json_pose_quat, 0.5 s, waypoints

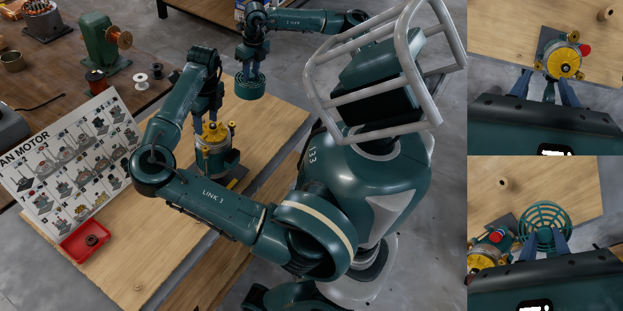R 492 -279 278, 0 0 -100, -23 -97 0, 31. L 445 20 309, 1 0 -100, 2 -100 0, 55. Base. Camera -4 547 979, 36 -54 -76, -81 -58 3
{"right": {"position": [0.492, -0.279, 0.278], "rotation": [0.000, -0.993, 0.114, -0.002], "gripper": 0.031}, "left": {"position": [0.445, 0.020, 0.309], "rotation": [0.002, 1.000, 0.011, 0.005], "gripper": 0.055}, "base": [0.000, 0.000, 0.000]}

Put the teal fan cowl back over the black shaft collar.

{"right": {"position": [0.477, -0.158, 0.349], "rotation": [0.001, -0.998, 0.059, -0.002], "gripper": 0.000}, "left": {"position": [0.401, 0.153, 0.326], "rotation": [0.003, 0.998, 0.055, 0.002]}}
